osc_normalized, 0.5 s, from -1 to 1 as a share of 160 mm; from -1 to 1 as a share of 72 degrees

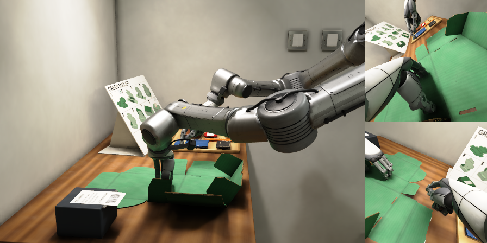R 642 -224 85, -15 27 -95, 98 -4 -17, 0, tips 29 97 107, 31 120 130, 6 42 74, -11 40 65. L 725 31 18, 1 -1 -100, -13 99 -1, 81, tips 11 -2 134, 25 -99 135, 6 -100 135, -11 -100 132. Base. Camera 538 1118 463, 12 -97 -22, -99 -13 -1

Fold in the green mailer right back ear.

[0.003, 0.057, -0.254, 0.152, -0.007, -0.028, 0.99, -0.004, 0.000, -0.009, 0.000, -0.009, 0.005, 0.001, 0.003, -0.014, 0.001, 0.006, -0.009, 0.000, 0.000, 0.000, 0.000, 0.000, 0.000, -0.55, 0.000, -0.007, 0.001, 0.000, 0.000, 0.000, 0.000, 0.003, -0.006, 0.000, 0.000, 0.000, 0.000, 0.000, 0.000]
